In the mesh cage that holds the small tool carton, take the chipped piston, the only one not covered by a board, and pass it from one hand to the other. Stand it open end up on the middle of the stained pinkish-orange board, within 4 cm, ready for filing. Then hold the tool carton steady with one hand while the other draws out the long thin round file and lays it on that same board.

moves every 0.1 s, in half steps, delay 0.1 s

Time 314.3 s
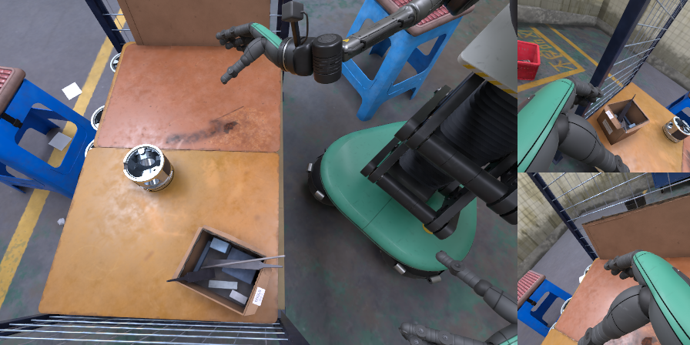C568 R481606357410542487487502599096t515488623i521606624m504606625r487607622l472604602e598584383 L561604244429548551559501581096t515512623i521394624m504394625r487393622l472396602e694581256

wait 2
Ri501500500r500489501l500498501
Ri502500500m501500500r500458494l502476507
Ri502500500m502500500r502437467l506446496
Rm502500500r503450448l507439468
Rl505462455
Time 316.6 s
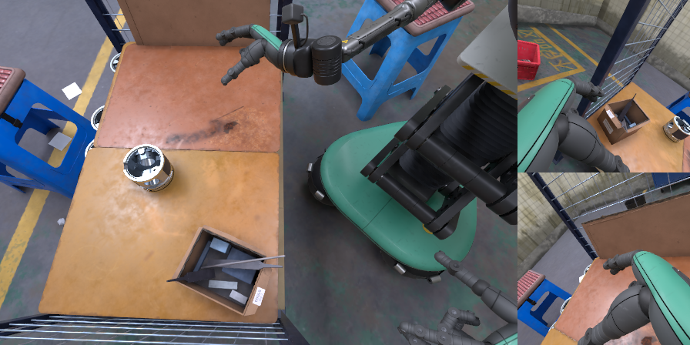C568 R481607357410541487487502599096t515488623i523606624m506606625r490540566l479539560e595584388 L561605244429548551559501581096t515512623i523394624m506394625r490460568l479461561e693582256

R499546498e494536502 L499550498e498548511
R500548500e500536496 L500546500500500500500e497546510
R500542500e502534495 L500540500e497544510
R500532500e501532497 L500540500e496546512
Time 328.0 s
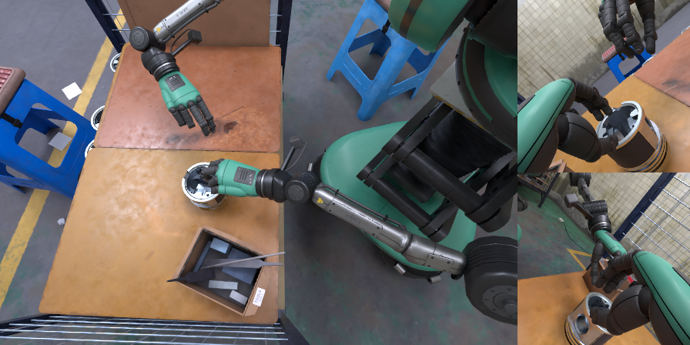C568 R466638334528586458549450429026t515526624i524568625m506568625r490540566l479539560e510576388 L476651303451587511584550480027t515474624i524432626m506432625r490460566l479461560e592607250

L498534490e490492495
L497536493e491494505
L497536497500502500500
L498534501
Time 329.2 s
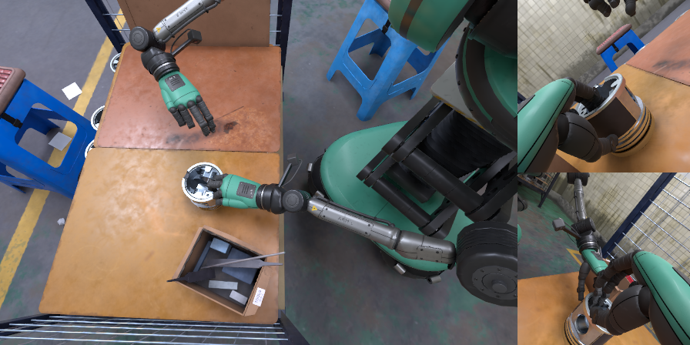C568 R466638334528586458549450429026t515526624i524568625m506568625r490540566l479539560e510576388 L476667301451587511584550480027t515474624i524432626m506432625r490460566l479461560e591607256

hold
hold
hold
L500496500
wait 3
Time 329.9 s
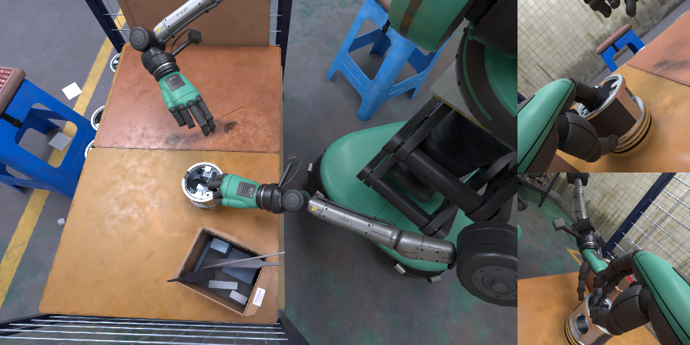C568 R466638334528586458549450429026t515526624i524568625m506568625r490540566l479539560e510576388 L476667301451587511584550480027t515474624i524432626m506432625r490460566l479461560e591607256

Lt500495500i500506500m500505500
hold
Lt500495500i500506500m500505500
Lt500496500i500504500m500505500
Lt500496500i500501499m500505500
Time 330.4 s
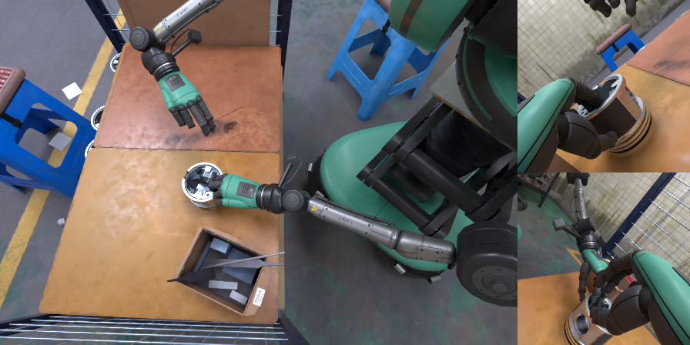C568 R466638334528586458549450429026t515526624i524568625m506568625r490540566l479539560e510576388 L476667301451587511584550480017t515469624i524438626m506437625r490460566l479461560e591607256

Lt500496500m500505500
Lt499500500m500505500
Lt500495498i499504499m500503498l500500499
Lt501484494i498509498m499507496r500500498l500500497
Lt503474489i498513496m499512493r500500497l501500497
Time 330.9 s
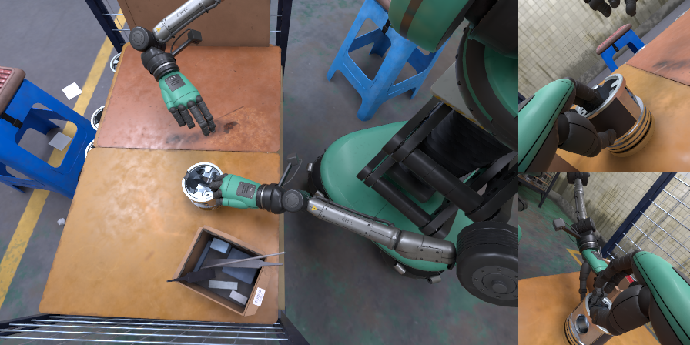C568 R466638334528586458549450429026t515526624i524568625m506568625r491540566l479539560e510576388 L476667301451587511584550480011t515466624i524439625m507441626r490460565l479461560e591607256

Lt503473488i498514495m499514493r500500497
L502494499r500500497l501499497
L503486501r500500497
L501476502i498512496r500500497l500500498
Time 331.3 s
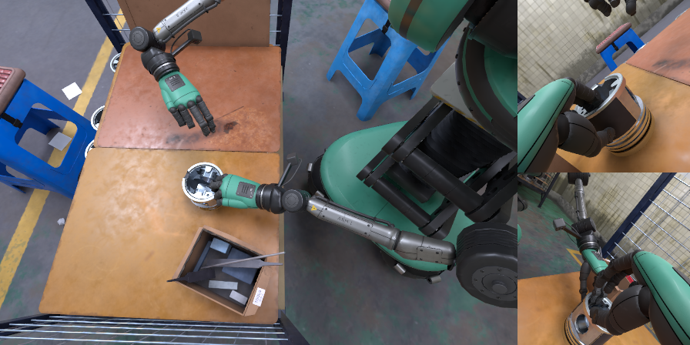C568 R466639334528586458549450429026t515526624i524568625m506568625r490540566l479539560e510576388 L476667300452587511585549480007t515464623i524441624m507442625r490460562l479460556e590606256

L501464502r500500497l500500498
L503454501501502502500
L508452499501508504500t505473488i498511496r500499498l500499498
L517450494501516504500
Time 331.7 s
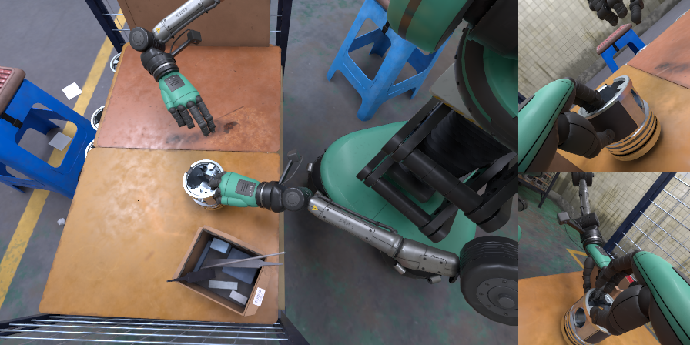C568 R466639334529586458549450429026t515526624i524568625m506568625r490540566l479539560e510576388 L476662300453588511585548479009t512466624i524442624m507442626r491460558l479460553e589605250

L527460486501524504500t508472488i498509497m498515491r499499498l500499498
L533470481501530504500
L536480478503534503500
R503498497 L536482478503536503500t509472488i498510496m500514491r500498499l500499499
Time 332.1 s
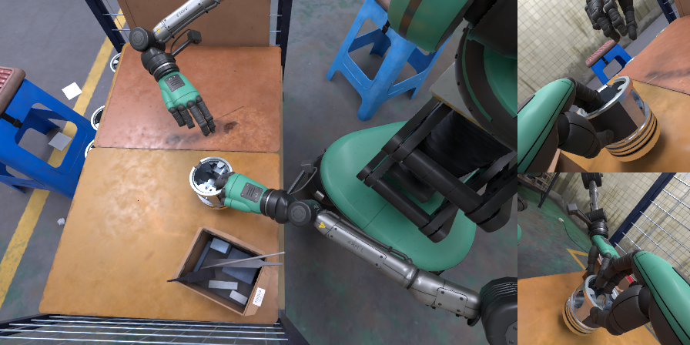C568 R466639334529586458549450429026t515526624i524568625m506568625r490540566l479539560e510576388 L482656297455588519580548464009t512466624i523442624m505442626r490459556l478459551e588598236

R509498490 L536482476503536503500
R518498478 L538482475503536503500
R529498463 L538482475503536503500
R537498450 L536482476505536502500
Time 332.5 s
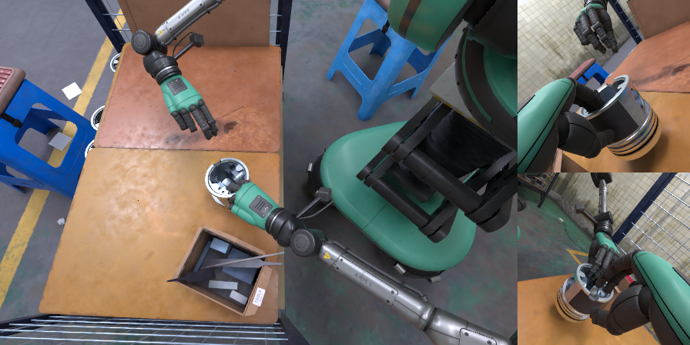C568 R468639330529586459549450429026t515526624i524568625m506568625r490540566l479539560e510575389 L490654293462588530568548445009t513466624i523442624m507442626r490457556l478458551e587588225

R542496441 L534482477504534500500
R545498438e508498510 L530482478503530501500
R541498444e509504507 L523484483503524503500
R535498452 L513486489505516502500t509471488i498509497m498515491
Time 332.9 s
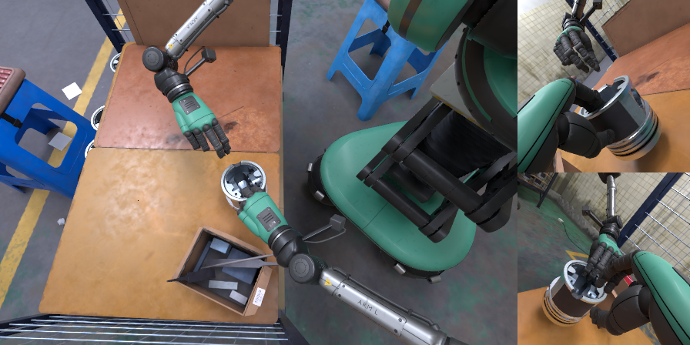C568 R477639318529586459549450429026t515526624i524568625m506568625r490540566l479539560e511573391 L497652289470588538553548430009t513466624i523442624m507442626r490457556l478458551e586580220

R525496465 L506490493504508500500
R516498479 L503490497
R507498491 L502490499505500502500
L502490499506500504500
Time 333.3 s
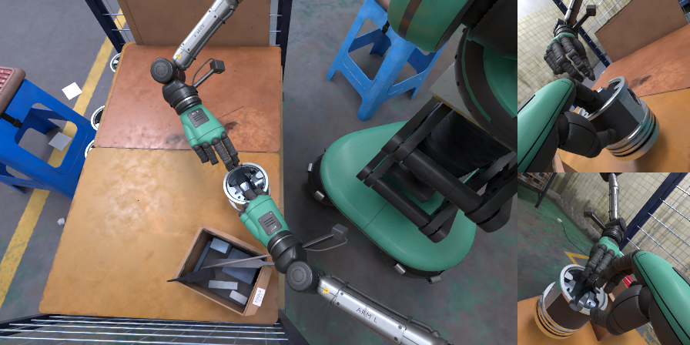C568 R482639311529586459549450429026t515526624i524568625m506568625r490540566l479539560e512573392 L498652288473588540550548428009t516466624i523441624m506444625r490457556l478458551e585579219

hold
Lt503470487i499511497m499511493
hold
hold
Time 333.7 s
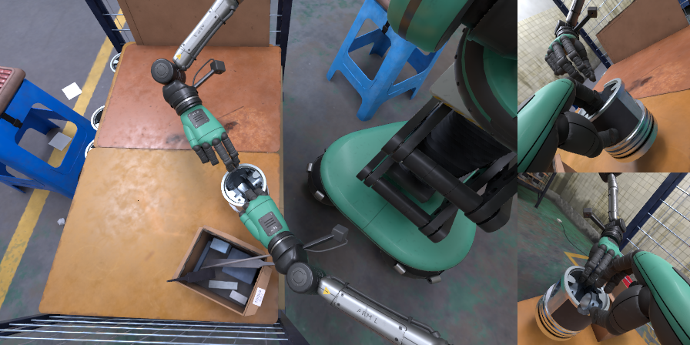C568 R482638311528586458549450429026t515526624i524568625m506568625r490540566l479539560e512573392 L498652288472587541549549428010t518467624i523440625m506445624r490457556l478458551e586580219

hold
R503496501
Lt501470487
hold
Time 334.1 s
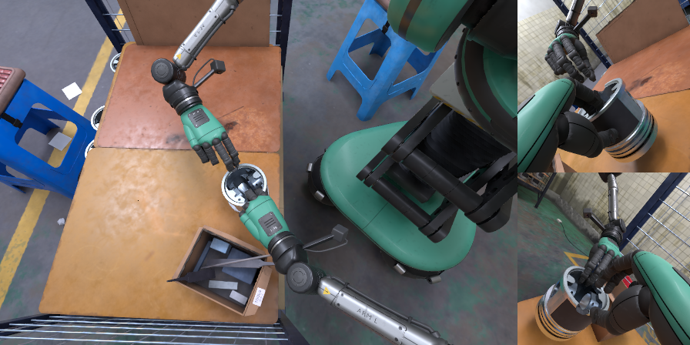C568 R482638311529586458549449429026t515526624i524568625m506568625r490540566l479539560e512573392 L498652288472587541549549428009t518467624i523440625m506445624r490457556l478458551e586580219

hold
R503506501499498496500
R502514499496494495500
R502526495493492492500
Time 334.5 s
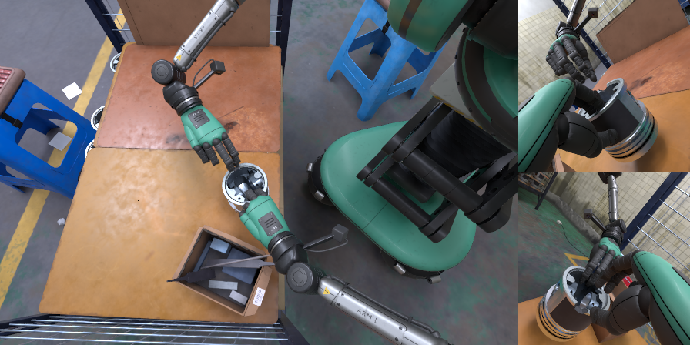C568 R482639311530586458549448430026t515526624i524568625m506568625r490540566l479539560e512574391 L498652288472587541549549428010t517467624i523440625m506444625r490457556l478458551e586580219

R503534492490490491500
R505538492493492492500
R508536493497494497500
R507532495
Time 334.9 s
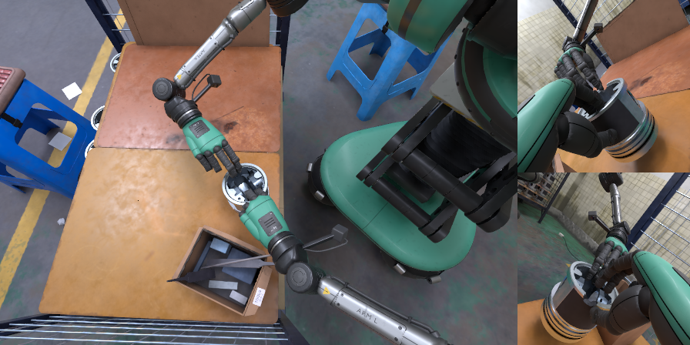C568 R483647309538581455550442436026t515526624i524568625m506568625r490540566l479539560e512585385 L498652288472587541549549428010t516467624i523440625m506444625r490457556l478458551e586580219

R506530498
R503530501 Lt501470487i499511496m499511493
R501526502
R499516503
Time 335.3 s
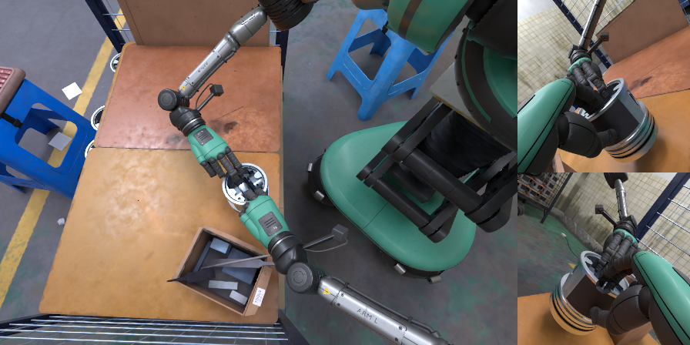C568 R483654309538581456550441437026t515526624i524568625m506568625r490540566l479539560e513590381 L498652288472587541549549428009t516467624i524441625m506444625r490457556l478458551e586580219

R501508502
R501502502
hold
hold
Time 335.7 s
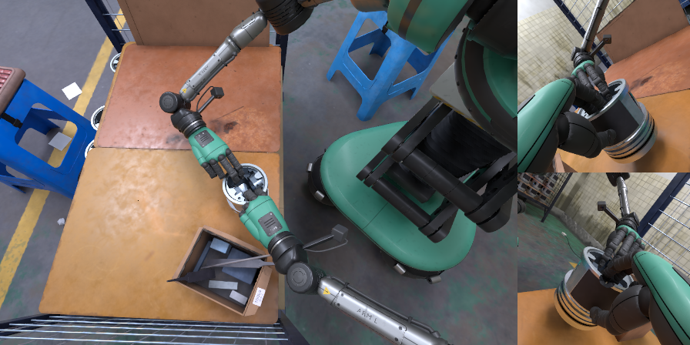C568 R483656309538581456551442436027t515526624i524568625m506568625r490540566l479539560e513592379 L498652288472587540550549428010t515467624i524441625m506444625r490457556l478458551e586580219

Rt500504500i500496500m500495500
hold
Rt500504500i500496500m500495500
Rt500504500i500496500m500495500
Ri500496500m500495500
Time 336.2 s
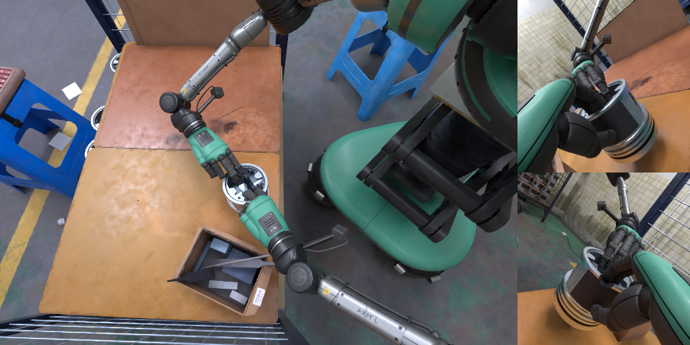C568 R483656309538581456551442436018t515530624i524564625m507564625r490540566l479539560e513592379 L498652288472587540550549428010t515467624i524441625m506444625r490457556l478458551e586580219

Rt500503500i500496500m500495500
Rt500499500i500496500m500494500
Ri500501500m500494500
Rm500494499
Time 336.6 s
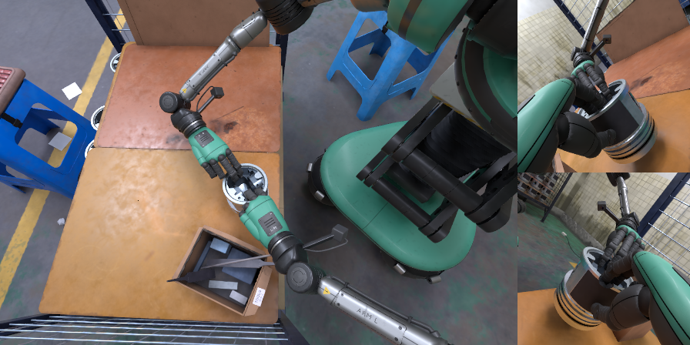C568 R483656309538581456551442436012t515532624i524560625m507559626r490540566l479539560e513592379 L498652288472587540550549428010t515467624i524440625m506444625r490457556l478458551e586580219

Ri499500500m499498499
Rt501509498i499495499m499495497r500500499l500500499
Rt502515496i499491498m499493496r500500497l500500497
Rt502518494i499491497m499491495l501500497
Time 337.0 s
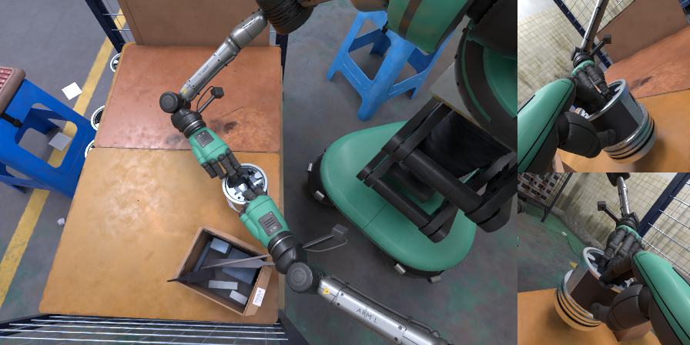C568 R483656309538581456551442436009t515533624i523559625m506556625r491540566l479539559e513592379 L498652288472587540550549428010t515467624i524440625m506444625r490457556l478458551e586580219

Rt502519493i498491497m499489495r500500497
Ri498492497r500500497l501501497
L502492499
Rr499500497l500500498
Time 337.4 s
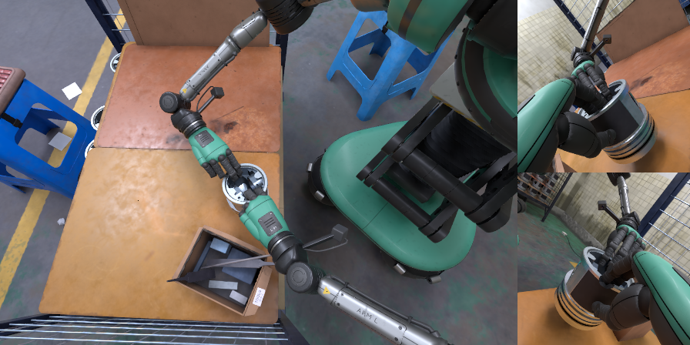C568 R483656309538581456551442436007t515534624i523557625m506555625r491540562l479539556e513592379 L498652288472587540550549428010t515467624i524440625m506444625r490457556l478458551e586580219

Rr499500497l500500498
hold
Rr500501498l500501498 L502492499504502505500
hold
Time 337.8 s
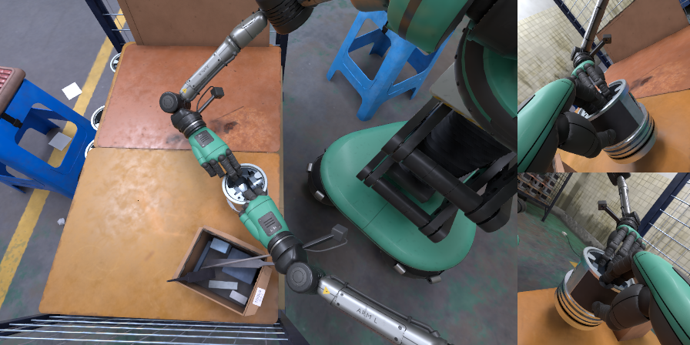C568 R483656309538582456551442436007t515534624i523557625m506555625r490540559l479540553e513591379 L498652288472587540549549428010t515467624i524440625m506444625r490457556l478458551e586580219

hold
Rr500501499l500501499
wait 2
Rt501509497i500496499m500495497
Rt500499500i500499500m500499500
Ri500501500m500501500l500499500
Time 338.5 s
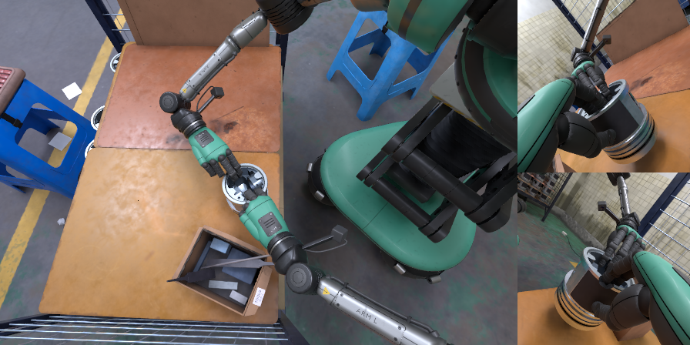C568 R483656309538582456551442436007t515534624i523558625m506555625r490541557l478541551e513591379 L498652288472587541549550428010t515467624i524440625m506444625r490457556l478458551e586580219

Rt500499500i499502500m500502500
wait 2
Rt501506499i500497499m499495498r500499508l501499508
Rt502514496i500494498m499491496r500499506l501499506
Rt502520493i499491497m499489495r500501501l501500502
